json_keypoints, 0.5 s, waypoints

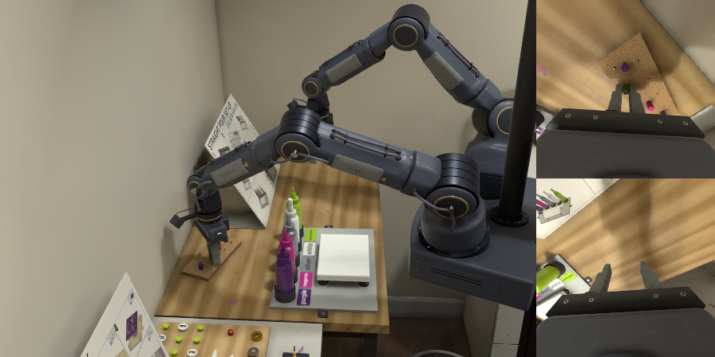R 542 -100 141, -1 0 -100, 0 -100 0, 52. L 613 345 30, 0 -1 -100, 85 -53 0, 12. Base. Camera -229 1335 951, 49 -73 -48, -85 -53 -6
{"right": {"points": [542.2, -99.7, 261.3, 541.6, -63.7, 141.3, 541.5, -135.7, 141.3]}, "left": {"points": [613.4, 345.6, 149.9, 626.4, 336.6, 29.9, 599.5, 353.2, 30.0]}, "base": [0.0, 0.0, 0.000]}

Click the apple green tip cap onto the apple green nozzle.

{"right": {"points": [542.3, -99.7, 261.2, 541.7, -63.6, 141.3, 541.6, -135.6, 141.2]}, "left": {"points": [543.2, 217.9, 263.3, 548.9, 210.1, 143.3, 536.6, 225.9, 143.3]}}
